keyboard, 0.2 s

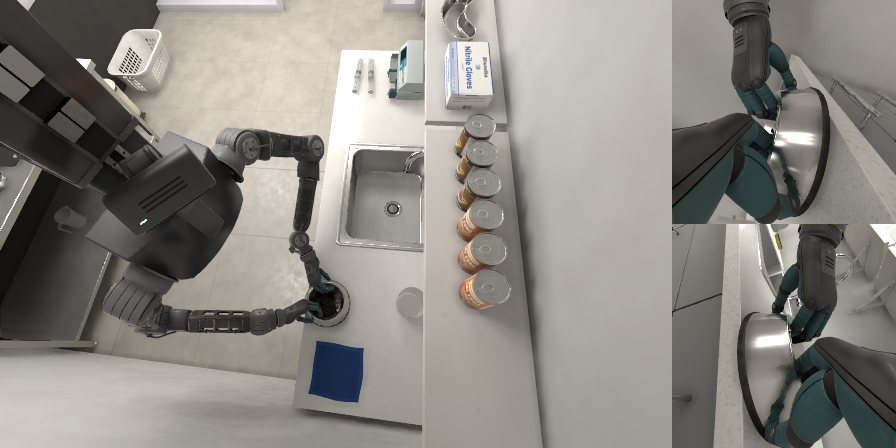R -181 1254 105, 59 76 -27, 65 -24 72, 29, tips 15 21 125, 21 65 126, 4 65 125, -12 68 122. L -129 1252 230, 60 76 -22, 8 22 97, 25, tips 15 -27 124, 21 -67 125, 4 -67 125, -13 -68 122. Base. Camera 1281, -7 93 36, 100 7 0

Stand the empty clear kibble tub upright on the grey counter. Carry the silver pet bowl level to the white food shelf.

R> x18 thumb 2 24 -10 index -1 -13 -6 middle 0 -7 -4 ring 0 -2 0 L> x15 thumb 0 -1 0
